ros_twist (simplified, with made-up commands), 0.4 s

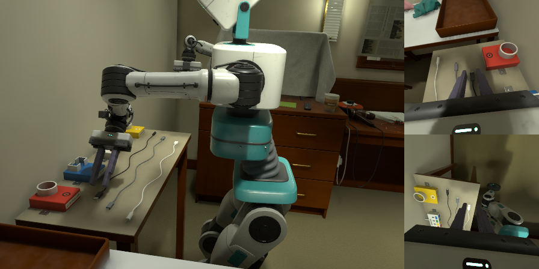R 309 -432 187, 1 30 -95, -100 3 0, 30. L 462 204 46, 3 71 -71, 100 -4 0, 30. Base. Camera 62 1032 527, 10 -94 -34, -99 -12 5

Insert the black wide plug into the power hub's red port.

right_twist: {linear: {x: 0.000, y: 0.000, z: 0.000}, angular: {x: 0.00, y: 0.00, z: 0.00}}
right_gripper: {position: 0.030}
left_twist: {linear: {x: -0.001, y: -0.001, z: -0.065}, angular: {x: -0.02, y: 0.00, z: 0.01}}
left_gripper: {position: 0.030}
cmd_vel: {linear: {x: 0.000, y: 0.000}, angular: {z: 0.000}}
